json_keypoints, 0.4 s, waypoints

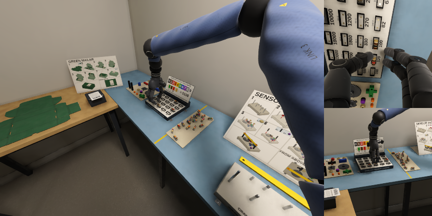R 796 164 84, -3 2 -100, -80 59 4, 23, tips 0 -22 176, 15 23 178, -15 22 178. Camera 142 13 540, 77 13 -62, 16 -99 0
{"arm": {"points": [799.8, 162.1, 203.7, 812.8, 151.3, 83.0, 778.5, 176.7, 84.6], "thumb": [0.0, -22.5, 176.0], "index": [15.2, 23.0, 177.6], "middle": [-15.2, 22.5, 178.0]}}

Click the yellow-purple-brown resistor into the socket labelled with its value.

{"arm": {"points": [689.8, 88.4, 204.8, 700.2, 65.7, 84.2, 674.0, 114.2, 85.5], "thumb": [0.0, -28.6, 176.0], "index": [15.2, 28.1, 177.7], "middle": [-15.2, 28.7, 178.1]}}
